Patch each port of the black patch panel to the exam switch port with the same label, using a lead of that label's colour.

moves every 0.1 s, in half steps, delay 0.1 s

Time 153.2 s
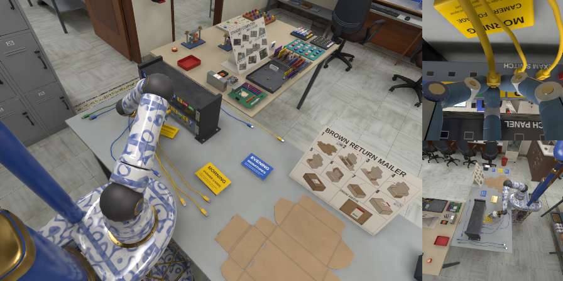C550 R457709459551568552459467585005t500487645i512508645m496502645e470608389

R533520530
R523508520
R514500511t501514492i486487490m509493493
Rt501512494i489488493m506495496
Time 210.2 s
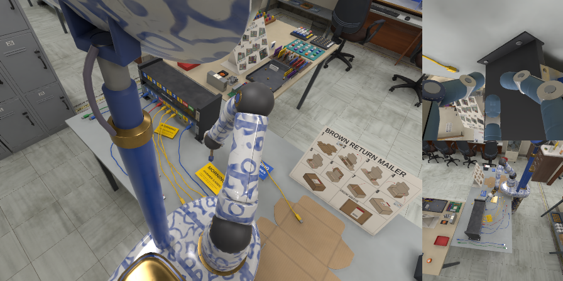C550 R523709431505574567416467543022t500481647i516509647m483510646e538589357

R587506604500472500500
R585506605498472501500
R586504607498472501500
R584506603500472500500
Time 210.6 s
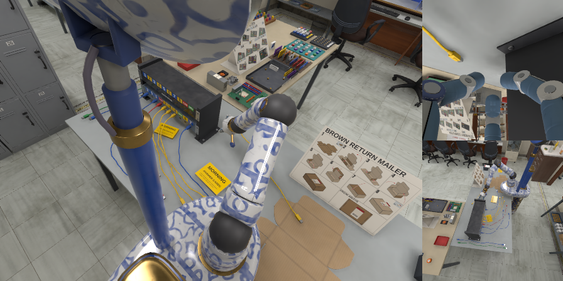C550 R541711453490576565409467525022t500481647i516509647m483510646e557600361

R572514589500474500500
R560524573500478500500e542602521
R538536548502482499500
R518544527503484501500
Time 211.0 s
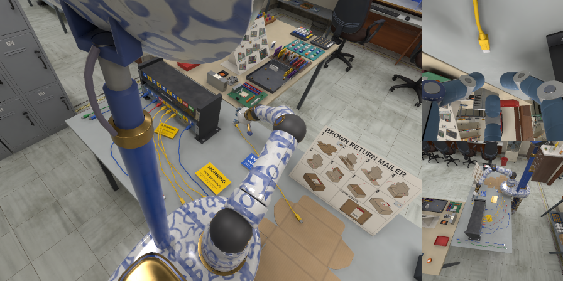C550 R557714471478577560406468508022t500481647i516509647m483510646e571621365

R506538512503490501500
R500526504502496499500
R498512501500498500500
R498504501
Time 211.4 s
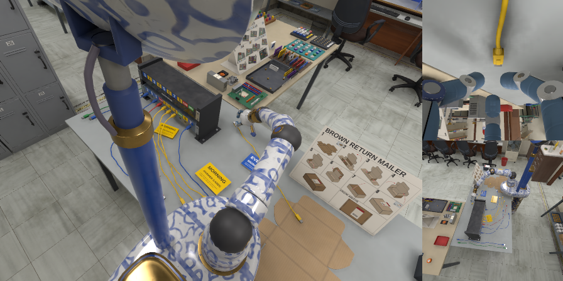C550 R559722475474577559405468499022t500481647i516509647m483510646e573633367

hold
hold
hold
hold
R496506505502498499500
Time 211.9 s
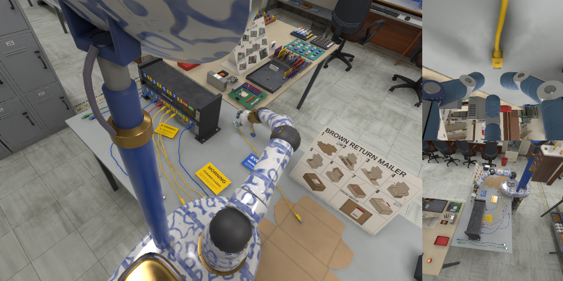C550 R559723475473577558405467499022t500481647i516509647m483510646e573634367

R488514508
R485522510500498500500
R486528512499498498500
R490528507
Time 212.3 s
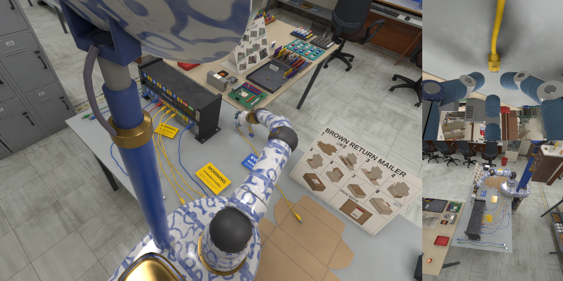C550 R557726476472576558405468498022t500481647i516509647m483510646e572637369

R496524502
R502518499
R500512500
hold
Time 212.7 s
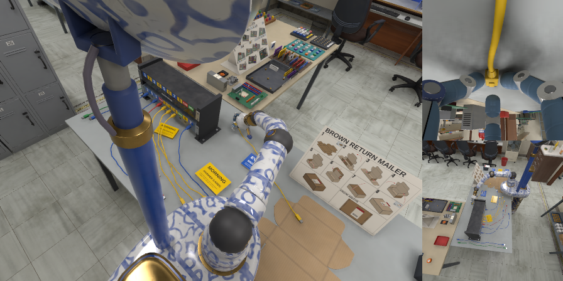C550 R556731477473577558405468497021t500482646i516509647m483510646e570642370

Rt500498501i501500500
hold
Rt500503501i496497500m504497500
Ri497497500
Rt500503501i497497500
Rt500498500i501500500m504498500
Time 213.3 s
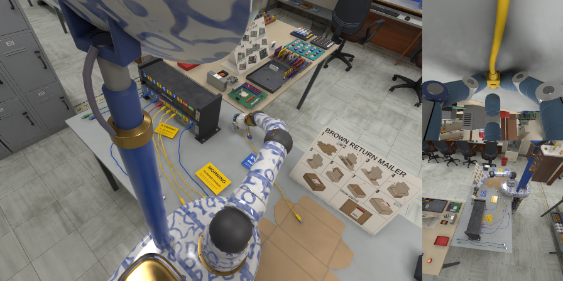C550 R556731477473577558405469497016t500485646i514509647m486508647e570642370

Rm504498500
Rm504498500
Rm505497500
Rt500498501m505497500
